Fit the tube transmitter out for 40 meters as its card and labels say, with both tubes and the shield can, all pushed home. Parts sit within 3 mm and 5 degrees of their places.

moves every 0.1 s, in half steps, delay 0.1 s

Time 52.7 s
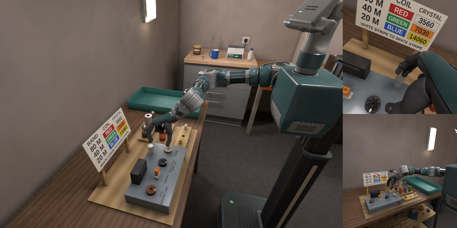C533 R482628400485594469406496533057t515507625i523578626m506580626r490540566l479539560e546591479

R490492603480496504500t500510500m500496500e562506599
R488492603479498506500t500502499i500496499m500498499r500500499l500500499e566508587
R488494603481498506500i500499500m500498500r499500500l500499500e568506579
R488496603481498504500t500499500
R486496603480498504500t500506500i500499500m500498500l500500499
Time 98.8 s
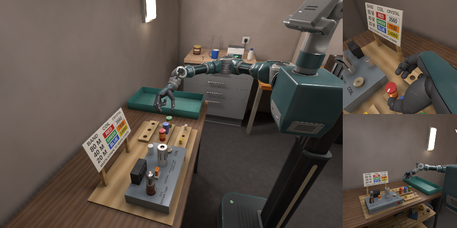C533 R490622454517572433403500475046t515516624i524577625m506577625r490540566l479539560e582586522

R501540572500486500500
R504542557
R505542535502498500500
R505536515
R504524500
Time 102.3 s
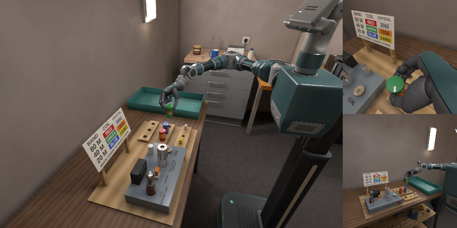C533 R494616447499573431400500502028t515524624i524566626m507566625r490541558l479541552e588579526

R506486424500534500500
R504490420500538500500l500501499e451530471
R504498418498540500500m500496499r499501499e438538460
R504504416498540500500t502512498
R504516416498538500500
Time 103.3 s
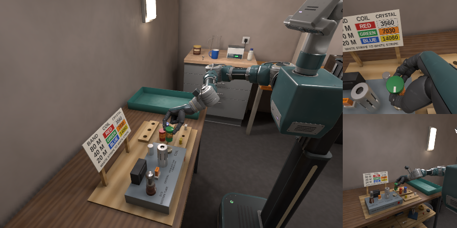C533 R495624409462573443417501556027t515524624i524565625m506566625r490542556l478542551e559591501

R503530494
R502514496
hold
hold
hold
R500500498
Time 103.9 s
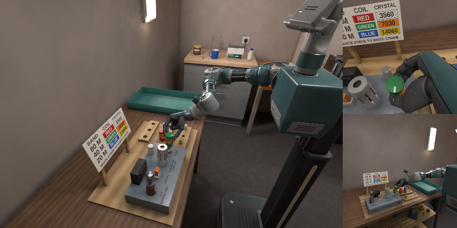C533 R495629408461573443418501557027t515524624i524565625m506566625r490542556l478542551e558595499

R496502500500500498500
R494504499499500494500
R494504499499498494500
R496504500500498496500
R498506500500500498500
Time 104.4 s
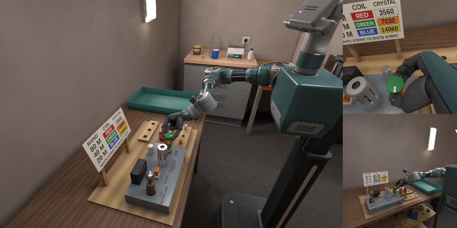C533 R493630408464574442417504556027t515524624i524565625m506566625r490542556l478542551e558595499

R500508498
R502510498
R502510498
R500510498
R500510498
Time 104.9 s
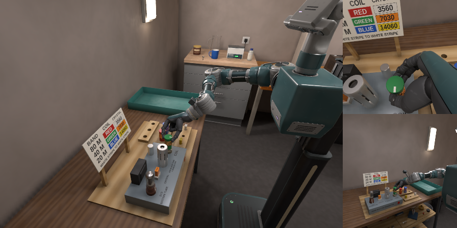C533 R493633408465574442417505556027t515524624i524565625m506566625r490542556l478542551e559596499

R502508498
R502506498
hold
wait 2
R502500498t500506499i499497500m500498500
R502502498t501500500i500499500m500499500e498492500
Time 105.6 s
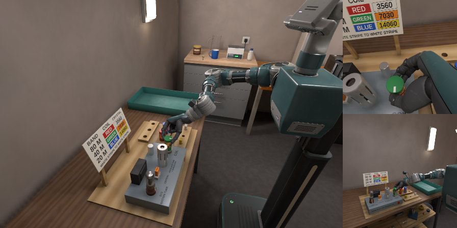C533 R493634408465574442418505556027t515524624i524565625m506566625r490542556l478542551e559597499

R502500498t500499500i500501500m500501500e498492500
R500496496t500498500i500501500m500502500
R500484496t500498500i500502500m500503500
R502470496t500498500i500503500m500503500
R507462495t500493500i500510500m500509500r500500503l500498503
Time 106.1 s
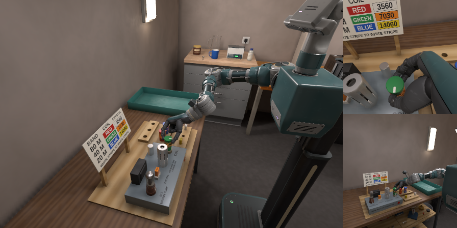C533 R493633408465574442418505556032t515521625i524567626m506568625r490542556l478542551e558596499

R511460489t500494500r500499504l500499503
R518470478t500497500r501497505l501498506
R523484470r500499505l500500504e485492484
R523496474r500500504l500500503
R518502480r500501503l500500502
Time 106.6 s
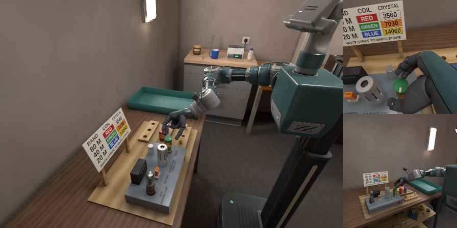C533 R496625404465574442418504556047t515516625i524577626m506577625r490540562l478540556e556592497

Rr500500502
Rr500500502
Rl500500501
Rr500500501
R500500498
R491498507l501499501
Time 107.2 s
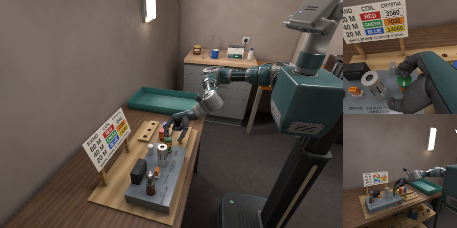C533 R498626402465574442418504556046t515516625i524577626m506577625r490540566l478540559e555593495

R482496518
R477500524
R480508520
R489524511
R496534504e506510503
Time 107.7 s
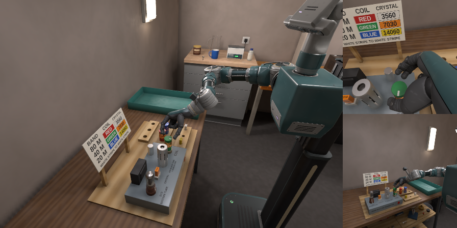C533 R493627407465574442418505556046t515516625i524577626m506577625r490540566l479539560e557593498

R500534500
R500528498t500503500i500496500m500498500
R502520498t500505500i500494500m500495500
R502510498t500505500i500494500
Rt500505500i500493500m500495500
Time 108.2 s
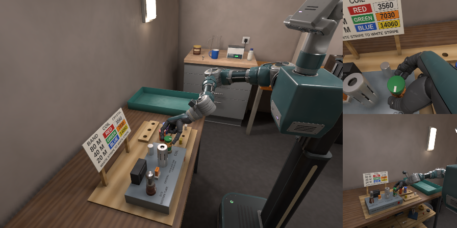C533 R493634407465574442417505556040t515519625i524573626m506574625r490540566l479539560e558596498

Rt500505500i500493500m500495500
Rt500504500i500493500m500495500
Rt500505500i500493500m500495500
Rt500500499i500498499m500495500
Rm500498500
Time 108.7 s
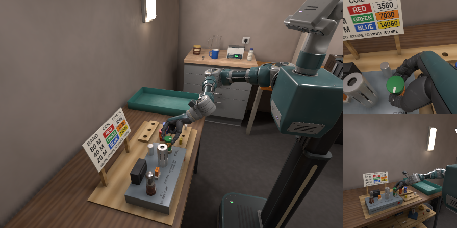C533 R493634408465574442418505556029t515523625i524566626m506567625r490540566l479539560e558596498

R502500498500498500500t500507498i499495498m500499499
R500498498500488500500t501513498i499493499m500498499r500500497l500500498
R500498498500480500500t501511499i499494499r500500498
R500500498500484500500t501502500i500498500m500499500r500500499l500500499
Rt500497500i500501499m500500501r500500502l500500502
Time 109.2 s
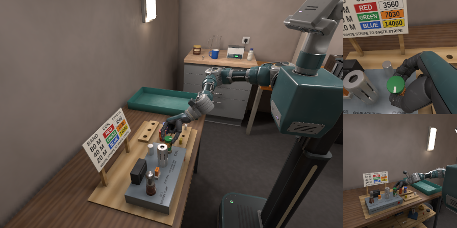C533 R493634408470574439413505549028t514524624i524565626m506567625r490540564l479539558e560595501

Rt500496499i500502499m500501500l500500502
R502496498t500497500i500503500m500502500
R502484498t500497500i500503500m500503500
R502470498t500494500i500507500m500507500
R507462493i500509500m500509500e492474499
